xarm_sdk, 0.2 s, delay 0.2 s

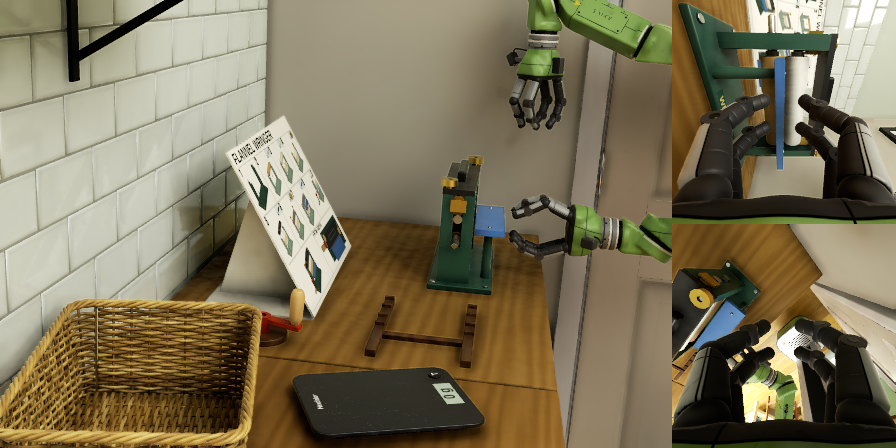R 584 -313 1169, -1 2 -100, -68 -73 0, 25, tips 18 -22 145, 18 20 144, -18 20 144, -18 -20 144. L 607 -94 1007, 100 2 1, -1 -1 100, 30, tips 19 23 147, 18 -23 146, -18 -23 146, -18 22 147. Base. Camera 666 1589 1442, 16 -95 -26, -98 -18 5
right.set_servo_cartesian([584.3, -313.3, 1169.4, -179.8, 1.1, -42.8])
right.set_gripper_position(172)
right.move_thumb(18.3, -21.8, 144.9)
right.move_index(18.4, 19.7, 144.4)
right.move_middle(-18.4, 19.7, 144.4)
right.move_ring(-18.4, -19.7, 144.1)
left.set_servo_cartesian([606.9, -93.9, 1007.3, 89.3, -0.5, 90.9])
left.set_gripper_position(203)
left.move_thumb(18.7, 23.0, 146.8)
left.move_index(18.4, -23.0, 146.4)
left.move_middle(-18.4, -23.1, 146.4)
left.move_ring(-18.4, 22.4, 146.8)
base.move(0.0, 0.0, 0.0)

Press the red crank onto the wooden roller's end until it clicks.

right.set_servo_cartesian([584.2, -313.6, 1169.8, -179.9, 1.1, -42.4])
right.set_gripper_position(258)
right.move_thumb(18.3, -27.0, 146.0)
right.move_index(18.4, 27.3, 146.3)
right.move_middle(-18.4, 27.3, 146.3)
right.move_ring(-18.4, -27.1, 146.3)
left.set_servo_cartesian([598.9, -53.9, 1078.5, 89.1, -0.5, 91.0])
left.move_index(18.4, -22.7, 146.1)
left.move_middle(-18.4, -23.8, 146.3)
left.move_ring(-18.4, 22.3, 146.7)
base.move(0.1, 0.0, 0.0)
